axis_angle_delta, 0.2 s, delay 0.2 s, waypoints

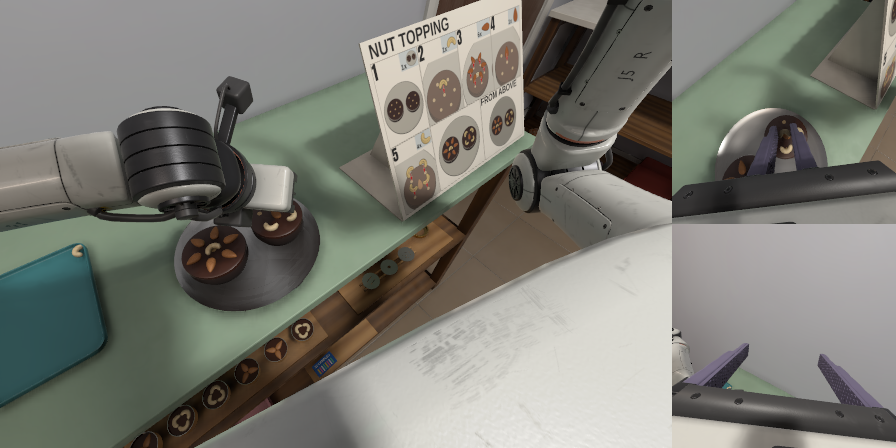R 447 -153 429, 79 61 -7, 61 -79 4, 128. L 468 -77 85, 49 -30 -82, -53 -85 0, 24. Camera 137 -33 443, 54 -26 -80, -44 -90 0

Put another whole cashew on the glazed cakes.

right position: 0.0 0.1 0.0; rotation: 0.01 -0.05 -1.00 0.3
left position: 2.5 -1.5 -1.0; rotation: -0.15 0.30 -0.94 0.5; gripper: 2.2
